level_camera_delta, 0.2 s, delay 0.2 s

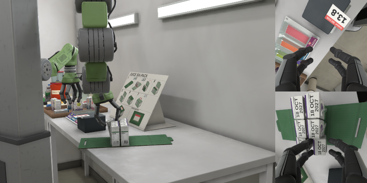R -128 306 1356, 26 96 -2, -96 26 -12, 40, tips 18 -28 147, 18 27 147, -18 30 147, -18 -29 147. L -351 248 1615, 0 100 0, -50 0 -87, 45, tips 18 31 147, 18 -31 147, -18 -31 147, -18 30 146. Base. Camera 387, 0 13 99, 100 2 0

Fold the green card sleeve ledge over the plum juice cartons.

R500496500500500500501t500500500i500501500m500499500r500499500 L500500500500500500499t500500500i500500500m500500500r500500501 B500500500
